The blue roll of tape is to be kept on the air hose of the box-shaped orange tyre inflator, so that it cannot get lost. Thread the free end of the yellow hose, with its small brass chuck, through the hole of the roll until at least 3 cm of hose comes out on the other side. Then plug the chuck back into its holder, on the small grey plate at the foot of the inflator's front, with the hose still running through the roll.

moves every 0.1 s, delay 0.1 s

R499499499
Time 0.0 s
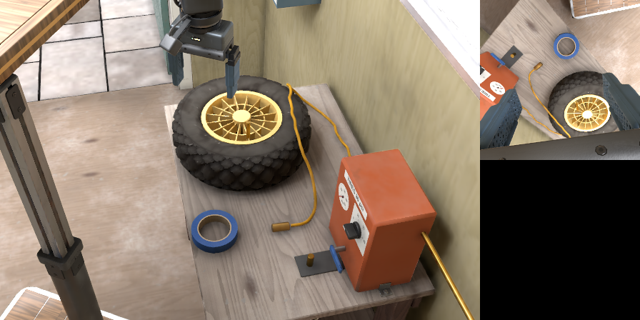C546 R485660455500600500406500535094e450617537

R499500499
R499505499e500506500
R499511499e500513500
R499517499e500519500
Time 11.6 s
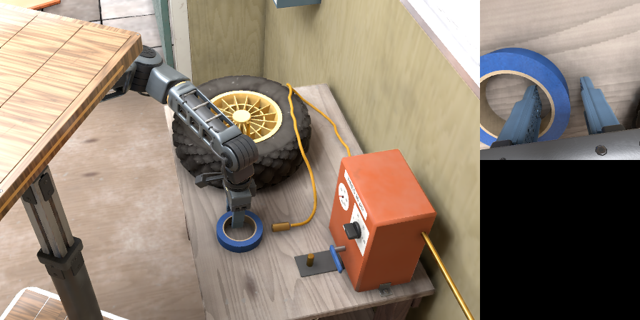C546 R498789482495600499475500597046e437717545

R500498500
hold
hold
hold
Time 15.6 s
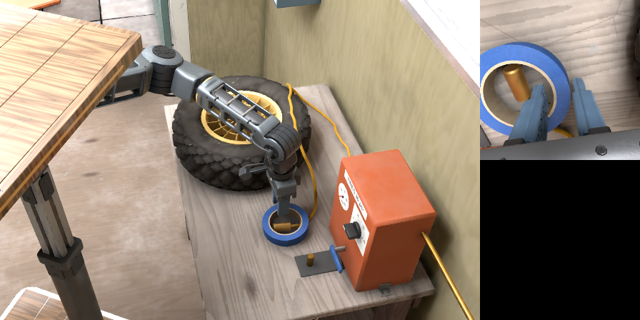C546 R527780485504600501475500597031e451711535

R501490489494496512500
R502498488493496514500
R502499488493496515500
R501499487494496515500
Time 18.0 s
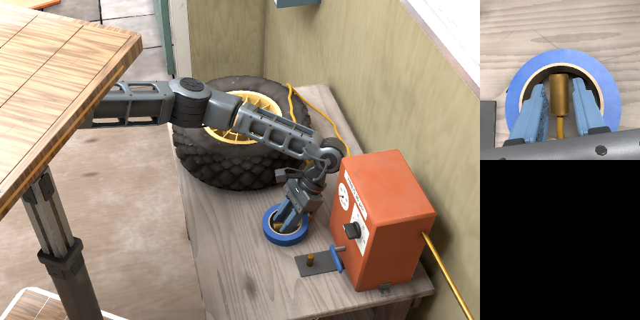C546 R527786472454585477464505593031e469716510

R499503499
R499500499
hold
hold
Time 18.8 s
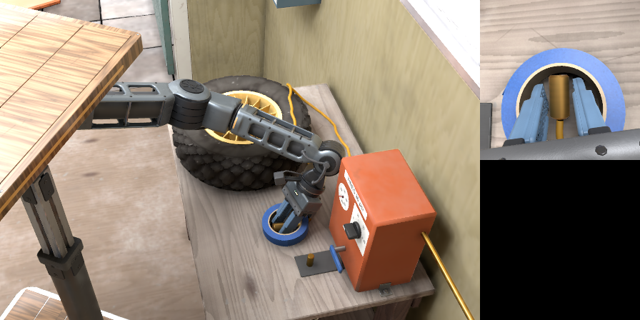C546 R526787472454586477464505593031e469717510

hold
hold
hold
R499500499500500500469
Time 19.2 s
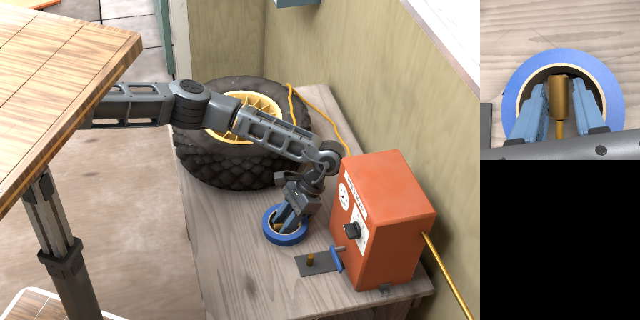C546 R526787472454586477464505593031e469717510

hold
hold
hold
hold
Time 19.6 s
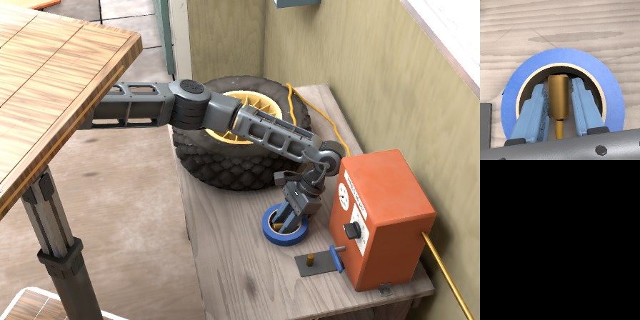C546 R526788472453585477464505593025e469717509

hold
R499499499
R499494499
R498487499
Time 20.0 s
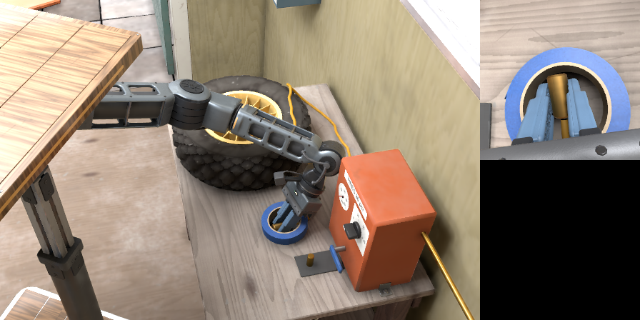C546 R526788472453586477464505593020e469717510

R498480499
R496477498
R492476497501498500500
R486477495502497501500
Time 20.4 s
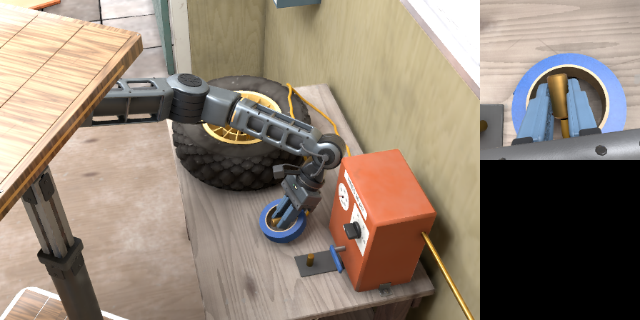C546 R525780472454586477463505593020e468715513

R476478490502495501500e488495522
R470477487503493502500e483496525
R474469489502492502500e485492523
R484461491501492501500
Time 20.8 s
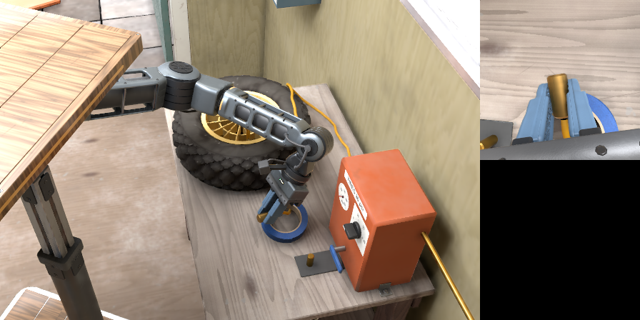C546 R515771468454586477456500590020e463713522

R491456493500492500500
R495455494500492500500e496476513
R498454494501492500500e500465511
R500454495502492499500e500466509
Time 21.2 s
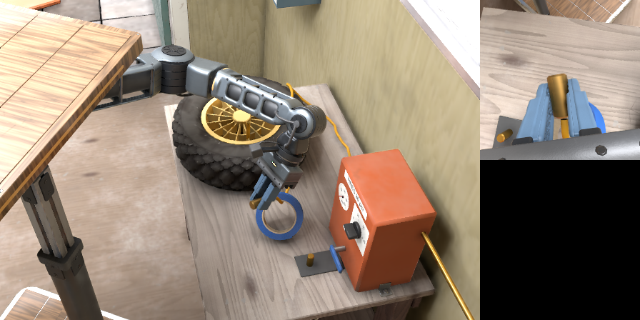C546 R512753465457586472446500584020e460706528

R502455495502493497500e499472507
R504455494502493496500e499474505
R505457489503494496500e504473499
R506461483504495496500e506474495
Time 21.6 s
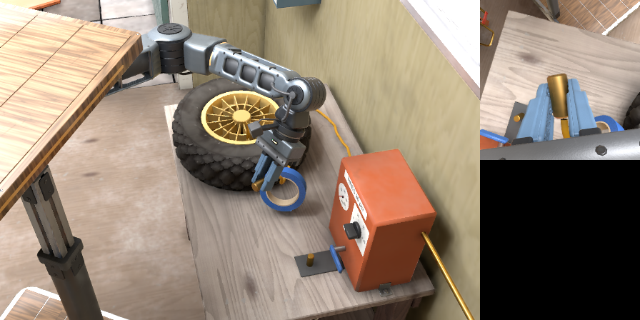C546 R513735463464589471437500577020e460692531

R508470473505497495500e513476487
R509479465505499494500
R509485460505500494500
R510489459505500493500
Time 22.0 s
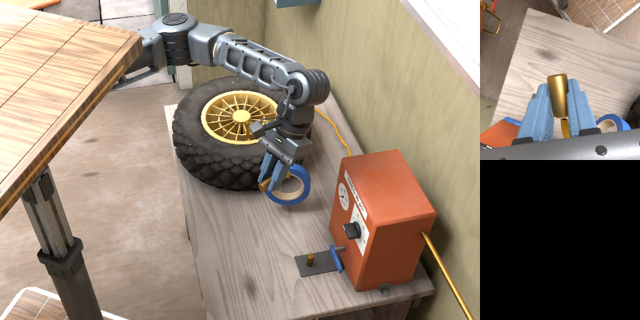C546 R516724451472593476434500575020e465682526

R510496458505500494500
R509502459505500495500
R509506461505500495500e517493469
R509507464504500495500e514493472
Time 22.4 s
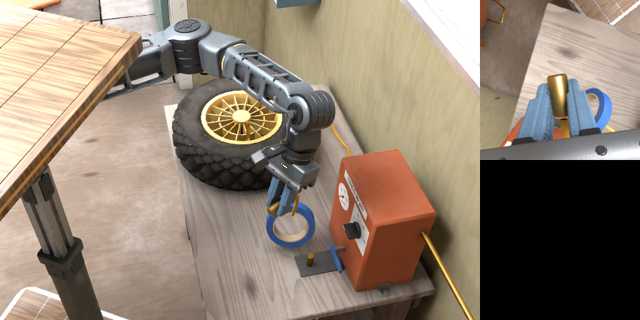C546 R520723433479596483434499575020e473679513

R506504473503500496500
R503502483502500497500
R501501492
hold
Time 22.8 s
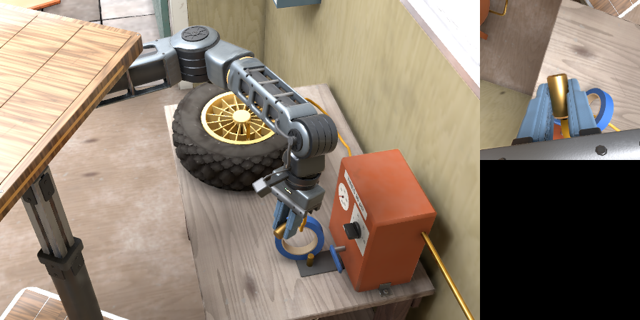C546 R523726423484598487434500575020e478677503

hold
hold
R499497499
hold
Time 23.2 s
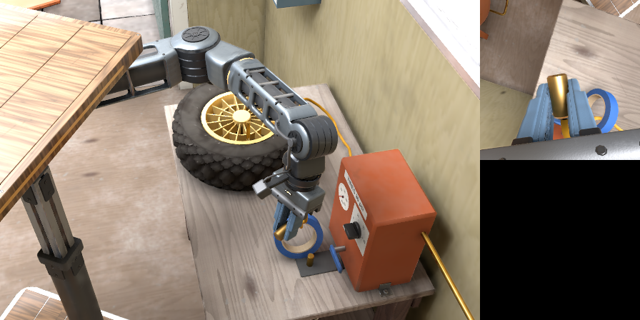C546 R523726423484598486434500575020e478677503

hold
hold
R498500505501501498500
R498502511503501496500
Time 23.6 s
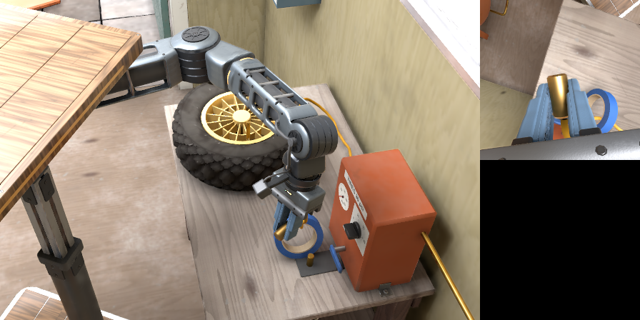C546 R523726423484598486434500575020e478677503

R498506521506502493500
R498509529508503491500
R499511536510504489500
R499512538511504488500e485491525
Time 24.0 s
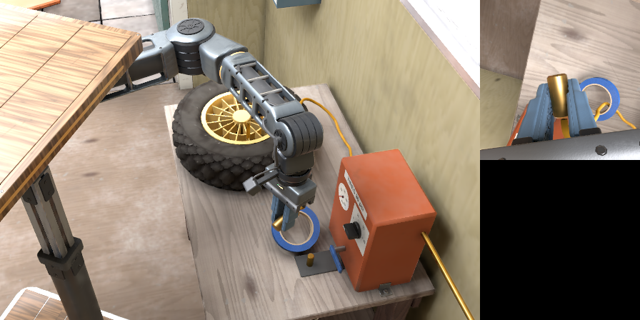C546 R523730433495600495436500577020e475676509

R500513535511504487500e486490522
R502515528510504487500e488494518
R505517517510504486500e495497507
R508518508510504486500
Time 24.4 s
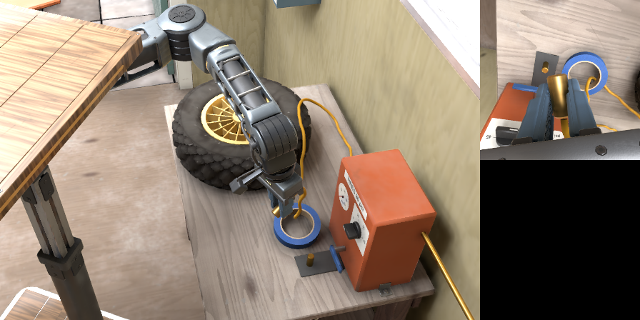C546 R524737447515598510441501581020e470673518

R510517501510504486500
R510518500509504486500
R510518500509504485500
R509518500509504485500e506504491
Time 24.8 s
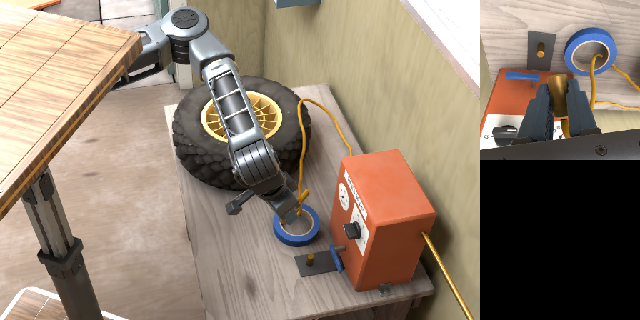C546 R529745448536591521446501584020e471674516

R509517499510504485500e508504487
R510517500510504486500e508507487
R510517499509504486500e508513487
R510517499509504486500e508513487
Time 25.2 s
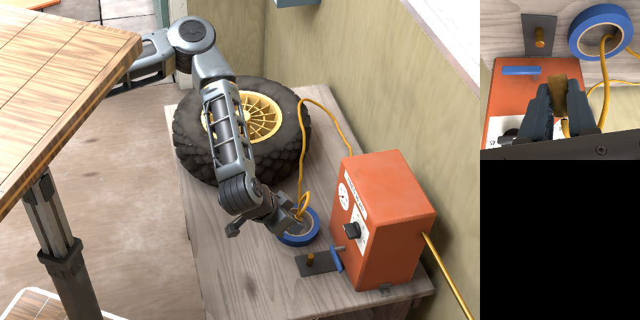C546 R533754448556577530452501587020e474676511

R510519498509503485500e509516484
R512521498509502485500
R513522498508502485500
R513520498508501486500e508523479
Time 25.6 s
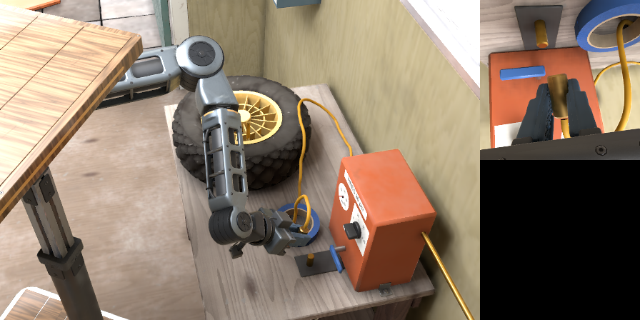C546 R538763447572559536455500589020e478684504

R510517497506500489500e507519479
R508512497504500492500e505514483
R505509499503500494500
R503506499502500495500
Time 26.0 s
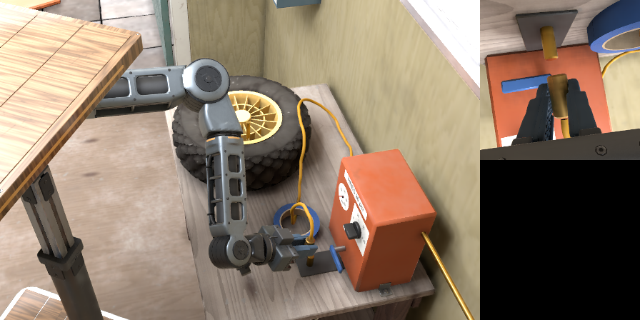C546 R543770446580544540455500590020e480692496

hold
hold
hold
R502500501
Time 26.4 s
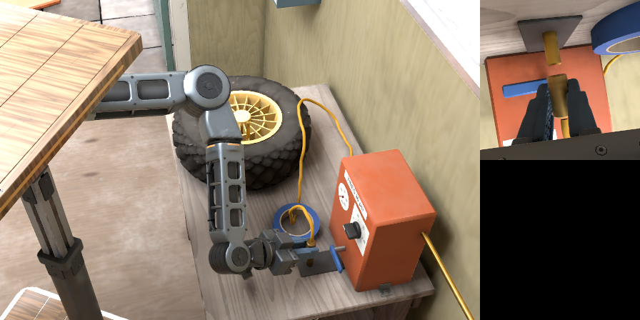C546 R544772446582541540455500590020e481695494

R503502501
R502504501
R501504500
R500504500
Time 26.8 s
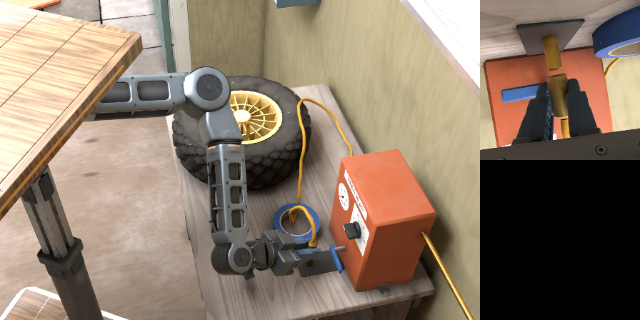C546 R545773447582541540455500590020e481696494

R499503500
R499504500
R500505500
R500506500500500501500
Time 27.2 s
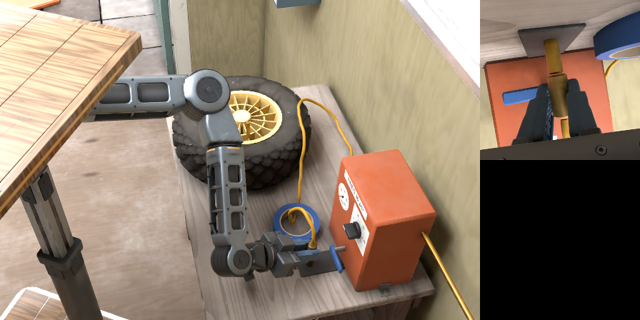C546 R545774447582540541455500590020e481697494

hold
hold
R500503501e501499498
R500500501500500501520
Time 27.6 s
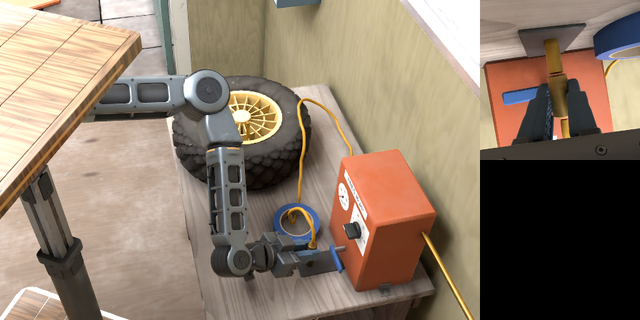C546 R545774447582540541455500589020e481698493

hold
hold
R500500501500500501500
hold
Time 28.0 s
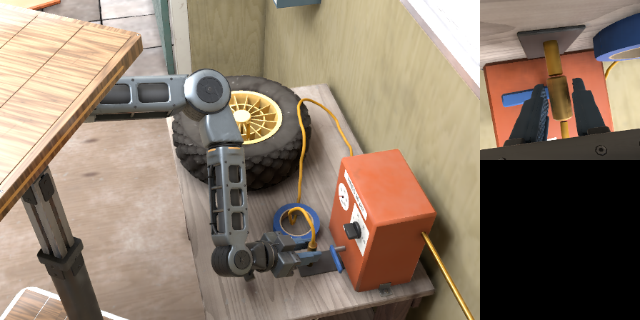C546 R545775447582541541455500590035e481697493

R499497499
hold
R495496497
R490493495
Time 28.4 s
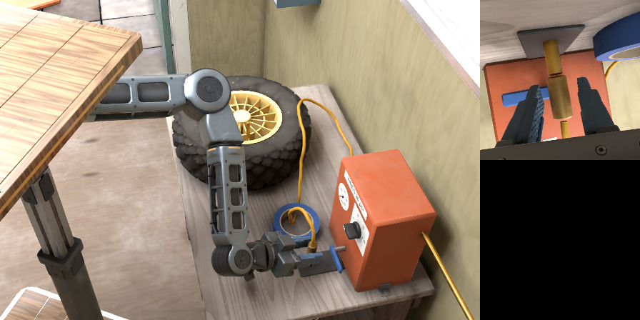C546 R545774447582541541455500590040e481697493

R483489491499500501500
R478485489498500503500e501491500
R475483487498500504500
R476483487498500505500
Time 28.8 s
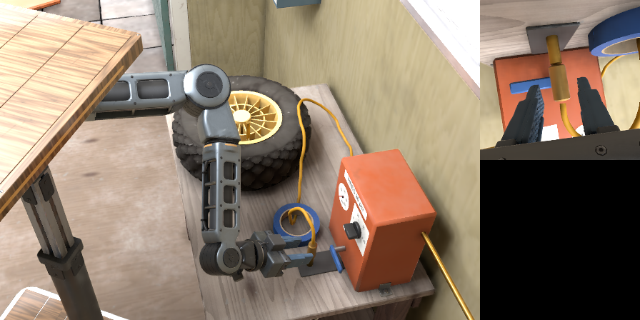C546 R537770443580544540456500590040e481695494

R482487490498500504500
R488491494499500503500
R494495497
hold
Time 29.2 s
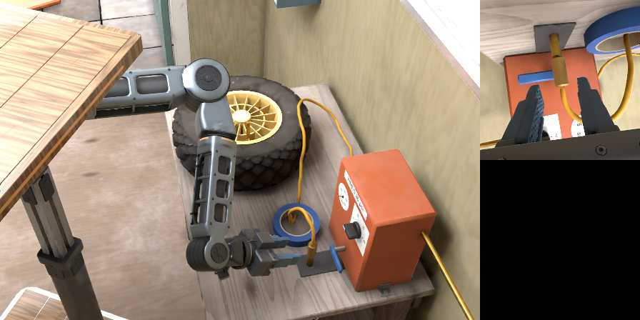C546 R530765440578549539456500590040e481692495

hold
hold
hold
hold
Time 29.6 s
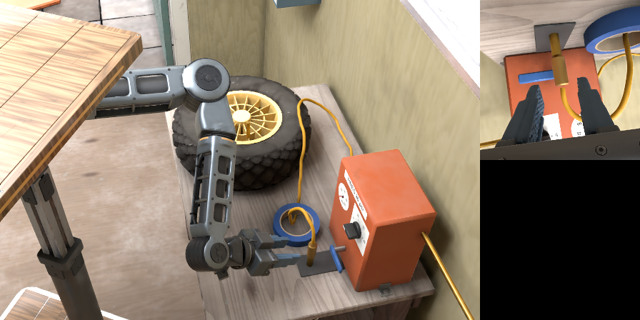C546 R530765440578549539456500590040e481692495

hold
R499499500
hold
hold
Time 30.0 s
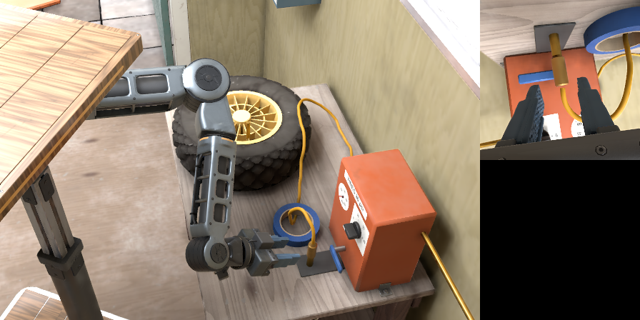C546 R530766440578549539456500590040e481692495

hold
hold
hold
hold
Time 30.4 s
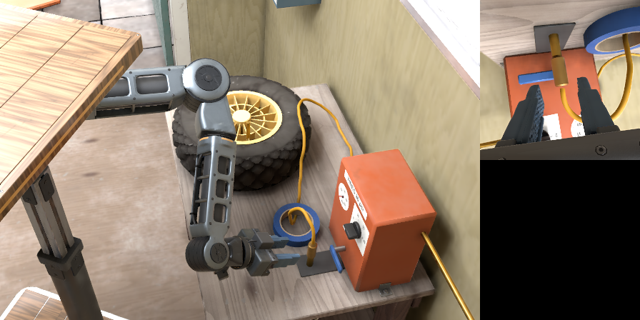C546 R530766440578549539456500590040e481692495

hold
hold
hold
hold
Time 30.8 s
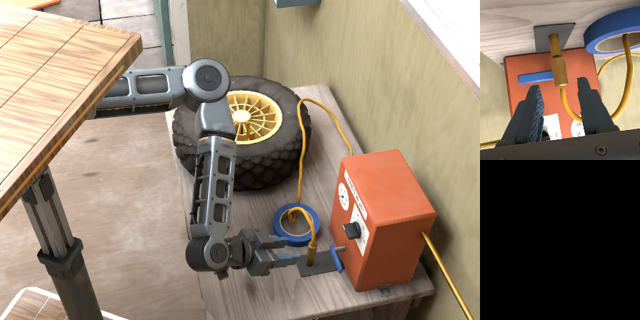C546 R530766440578549539456500590040e481692495

hold
hold
hold
hold
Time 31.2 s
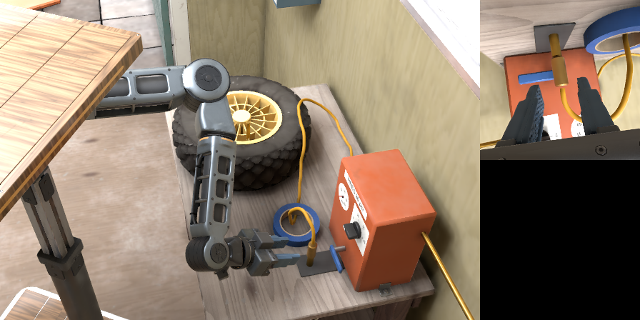C546 R530766440578549539456500590040e481692495

hold
hold
hold
hold
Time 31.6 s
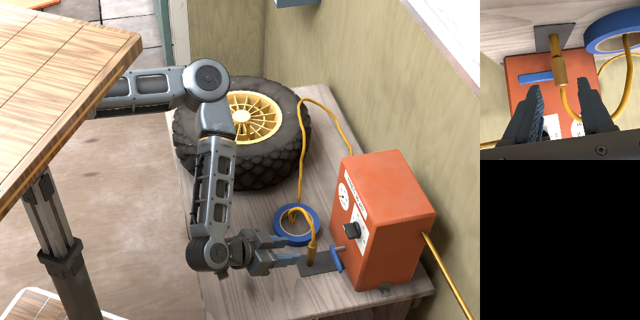C546 R530766440578549539456500590040e481692495

done
